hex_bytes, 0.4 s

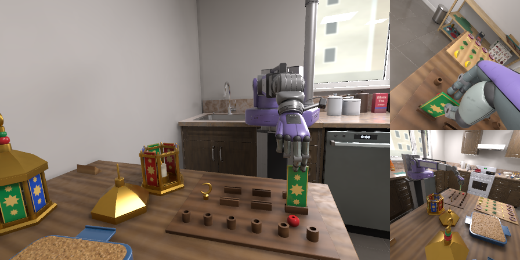R 257 203 515, 0 100 0, -31 0 -95, 16, tips 15 32 122, 24 63 123, 6 63 123, -9 31 79, -18 32 70. Base. Camera 1200, -1 19 98, 100 6 0

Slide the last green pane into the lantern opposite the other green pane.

8007FF810800800800F8F80184B8018007BF7F18007A4800800800800800800800800800800
